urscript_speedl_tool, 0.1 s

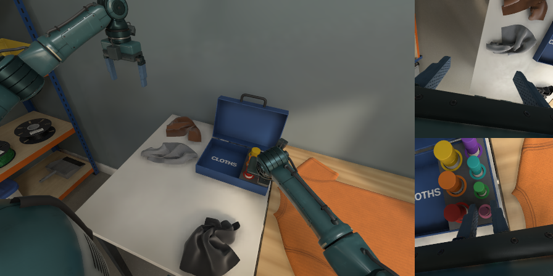R 219 535 450, 19 85 49, 93 0 -37, 23. L -252 295 647, 0 100 0, 94 0 -35, 110. Base. Camera 605, 3 64 77, 100 -5 0

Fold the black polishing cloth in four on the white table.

speedl(in_tool([0.011, 0.000, -0.017, 0.00, 0.00, 0.00]), a=5) # right
rq_move(190) # right
speedl(in_tool([0.000, 0.000, 0.000, 0.00, 0.00, 0.00]), a=5) # left
rq_move(0) # left
set_base([0.000, 0.000, 0.00])
